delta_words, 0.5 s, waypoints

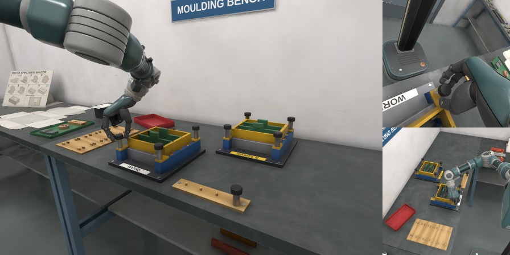R -247 248 712, 0 100 -1, -100 0 -8, 25, tips 10 26 124, 25 65 126, 2 67 125, -10 43 56, -22 42 51. Base. Camera 347, -1 30 95, 100 3 0

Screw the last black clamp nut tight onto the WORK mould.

R near 1 open 15t505493500i499509500m504507500r500497508l500498507 B500500500
